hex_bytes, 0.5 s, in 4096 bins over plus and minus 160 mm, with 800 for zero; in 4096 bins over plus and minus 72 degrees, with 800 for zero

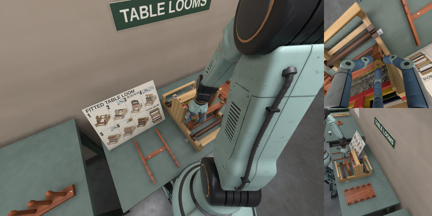R 177 594 362, -1 100 0, -84 -1 54, 29, tips 0 -22 147, 20 11 147, -20 11 146. Base. Head -31 54. Camera 779, 0 81 59, 100 0 0

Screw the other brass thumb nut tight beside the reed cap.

7FC7FC801802804151CBC800800800800800800800800800800800800800800
